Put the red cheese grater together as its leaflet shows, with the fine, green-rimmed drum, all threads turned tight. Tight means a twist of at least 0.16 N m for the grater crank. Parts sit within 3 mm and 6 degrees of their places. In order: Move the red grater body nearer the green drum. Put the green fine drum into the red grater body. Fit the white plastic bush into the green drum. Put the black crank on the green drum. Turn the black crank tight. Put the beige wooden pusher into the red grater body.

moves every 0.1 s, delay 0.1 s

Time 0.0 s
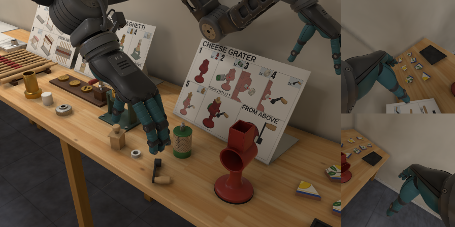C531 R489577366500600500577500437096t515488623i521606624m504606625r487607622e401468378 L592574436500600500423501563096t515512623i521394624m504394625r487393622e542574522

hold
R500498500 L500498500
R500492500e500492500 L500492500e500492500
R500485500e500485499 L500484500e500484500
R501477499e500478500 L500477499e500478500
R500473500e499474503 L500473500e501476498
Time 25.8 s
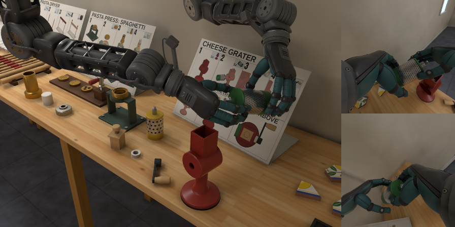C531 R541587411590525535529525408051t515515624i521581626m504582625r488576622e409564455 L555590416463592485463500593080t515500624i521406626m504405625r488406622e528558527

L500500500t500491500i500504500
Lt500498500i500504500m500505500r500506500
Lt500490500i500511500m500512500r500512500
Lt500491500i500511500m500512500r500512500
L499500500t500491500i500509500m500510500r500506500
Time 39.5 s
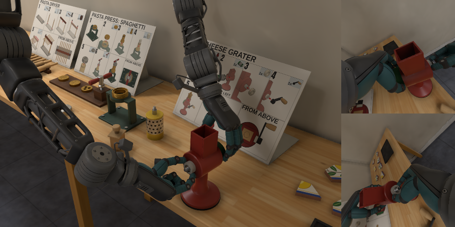C531 R512627397569511572551564442017t514525624i515570625m506545563r489543556e406561426 L532625414488599488428499569047t515485624i521418626m504428624r488426622e517561527

R480499482498495502500t501491500i500507500m500500506
R479497481496488504500m500500506r501499505
R475494478493481506500m500499505r501499505
R471494477490477506500m500499504r500499504
R472494480488474506500r500499503
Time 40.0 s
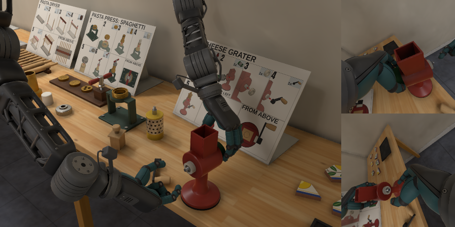C531 R500626388553520582557563448032t515514624i515579626m506543572r490541564e403558417 L532625414488599488427499569047t515485624i521418626m504428624r488426622e517561527

R476494486488473506500
R480495491488473505500m500500501
R483496495488474503500
R487496498487473502500
R490497502487473501500
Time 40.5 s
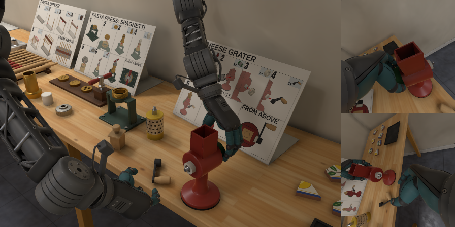C531 R487625382510542590573558465032t515514624i515579626m506543574r490540566e406550403 L532625414488599488427499569047t515485624i521418626m504428624r488426622e517561527

R492497504487473499500
R493499506487474498500
R495499508487474497500
R496500510488474496500
R496500512489473495500
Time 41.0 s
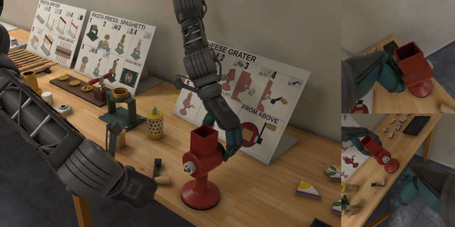C531 R481625385472562573586551490032t515514624i515579626m506543574r490540566e408547399 L532625414488599488427499569047t515485624i521418626m504428624r488426622e517561527

R497500513489473494500
R499500515489474492500
R499501517490474491500
R500502518491474491500e494499499
R500503519492474490500
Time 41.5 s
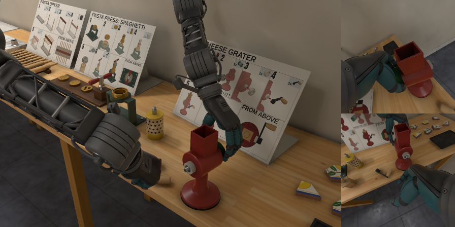C531 R479626391454578542589540523032t515514624i515579626m506543574r490540566e406547399 L532625414487599488428499569047t515485624i521418626m504428624r488426622e517561527

R501503520493474489500
R502504523495474489500
R503505524496474488500
R504506525496474488500
R505507527497474487500
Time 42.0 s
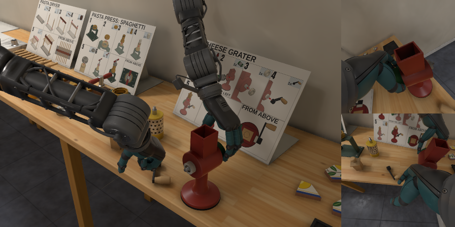C531 R480628401458590511576528559032t515514624i515579626m506543574r490540566e403548400 L532625414487599488428499569047t515485624i521418626m504428624r488426622e517561527

R507507529499474487500
R508509532500474487500
R511510534501474487500
R513513537502474488500
R515516540504474488500
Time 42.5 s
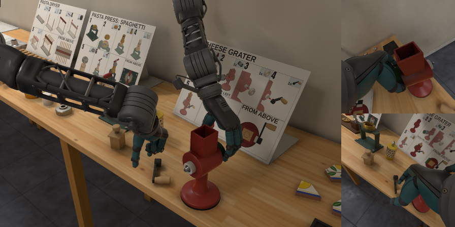C531 R485633416479598495546514588032t515514624i515579626m506543574r490540566e404550403 L532625414488599488427499569047t515485624i521418626m504428624r488426622e517561527

R517520541505474488500
R518522539505476489500
R514520528504481491500
R507516516503486494500
R502509505502493497500 Lt502481497
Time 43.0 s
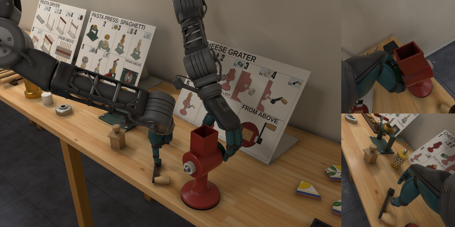C531 R493643434499600498509502600032t515514624i515579626m506543574r490540566e416555411 L532625414488599488427499569047t515485624i521418626m504428624r488426622e517561527

hold
R500500499500500500500
hold
hold
R500508500t500505500i500495500
R501517500
